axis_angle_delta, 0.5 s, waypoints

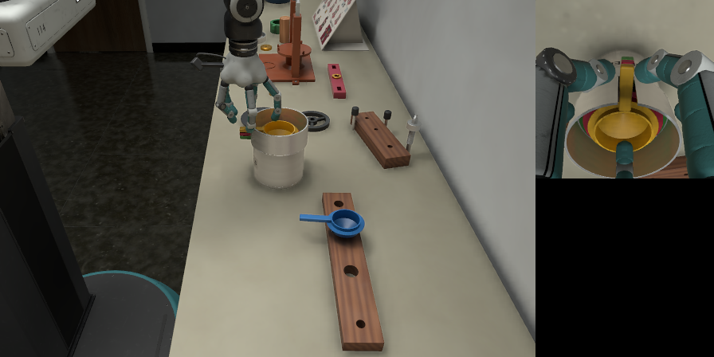R 467 150 921, -4 2 -100, 81 58 -2, 86, tips 0 -26 146, 25 -8 147, 32 44 146, -42 58 146, -53 -17 146. Base. Camera 526 -740 1413, 0 80 -61, 100 0 0

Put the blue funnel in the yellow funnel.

position: 3.7 -6.5 1.6; rotation: -0.39 0.10 -0.91 0.7; gripper: 8.6; thumb: 0.0 0.0 0.0; index: 0.1 0.0 0.0; middle: 0.0 0.1 0.0; ring: 0.0 0.0 0.0; little: -0.1 0.0 0.0
base: 0.0 0.0 0.0
